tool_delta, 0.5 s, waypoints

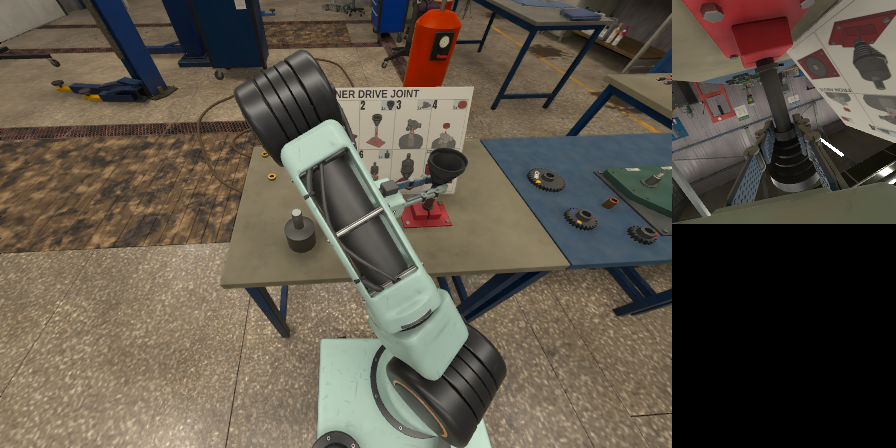R 269 453 483, 93 -2 36, -36 0 93, 33. Base. Head 0 53. Camera 589, 0 79 61, 100 0 0

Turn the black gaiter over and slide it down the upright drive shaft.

R504501500500502499540
